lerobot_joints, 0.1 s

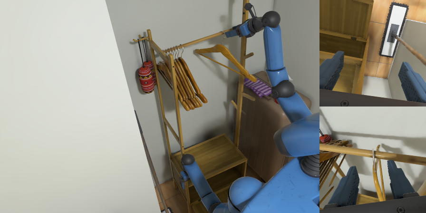R joints 1 111 50 17 -100 170, 731 -166 1424, 84 26 -47, 33 -94 6, 50. L joints 0 23 86 0 -109 0, 568 216 601, 0 0 -100, 0 100 0, 94. Torso joints 414. Camera -300 597 2052, 73 -23 -65, -40 -91 -13
{"right_j1.pos": 1.2, "right_j2.pos": 110.8, "right_j3.pos": 50.4, "right_j4.pos": 16.6, "right_j5.pos": -100.2, "right_j6.pos": 170.2, "right_grip.pos": 53, "left_j1.pos": 0.0, "left_j2.pos": 22.8, "left_j3.pos": 85.9, "left_j4.pos": 0.0, "left_j5.pos": -108.7, "left_j6.pos": 0.0, "left_grip.pos": 100, "t1.pos": 413.8}

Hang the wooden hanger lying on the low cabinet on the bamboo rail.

{"right_j1.pos": 3.7, "right_j2.pos": 112.3, "right_j3.pos": 54.0, "right_j4.pos": 22.2, "right_j5.pos": -105.5, "right_j6.pos": 170.3, "right_grip.pos": 84, "left_j1.pos": 0.0, "left_j2.pos": 22.8, "left_j3.pos": 85.9, "left_j4.pos": 0.0, "left_j5.pos": -108.7, "left_j6.pos": 0.0, "left_grip.pos": 100, "t1.pos": 413.8}
